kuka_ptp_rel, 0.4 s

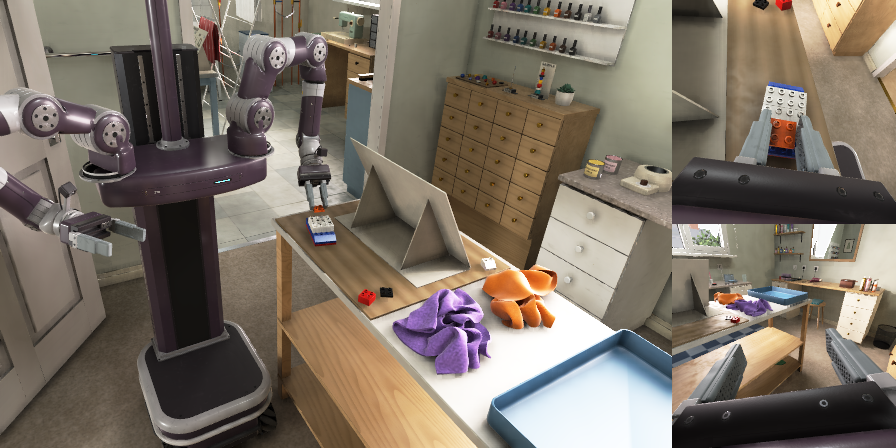R joints 63 64 6 144 -99 -79 134, 311 -206 991, 76 65 -7, 65 -73 21, 94. L joints 107 21 57 108 62 47 -7, 160 358 889, 74 -21 -64, -27 -96 0, 31. Torso joints 735. Base. Camera 1285 -288 1549, -74 47 -49, 51 86 5

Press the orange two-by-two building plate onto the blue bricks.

L: PTP_REL {A1 0.99, A2 3.04, A3 0.20, A4 -2.46, A5 -1.00, A6 -0.28, A7 0.10}
L: GRIP(0.0)
